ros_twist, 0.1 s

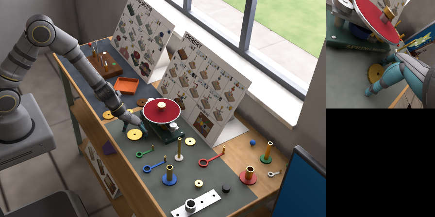R 466 -158 12, 0 0 -100, 60 -80 0, 80, tips 13 -7 104, 20 86 105, 5 86 105. Base. Camera 41 -1087 1043, 38 64 -66, 86 -52 0

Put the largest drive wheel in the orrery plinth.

twist: {linear: {x: 0.000, y: 0.000, z: -0.005}, angular: {x: 0.00, y: 0.00, z: 0.00}}
gripper: {position: 0.079}
thumb: {thumb_x: -0.001, thumb_y: 0.009, thumb_z: -0.002}
index: {index_x: 0.000, index_y: 0.000, index_z: 0.000}
middle: {middle_x: 0.000, middle_y: -0.016, middle_z: 0.001}
cmd_vel: {linear: {x: 0.000, y: 0.000}, angular: {z: 0.00}}
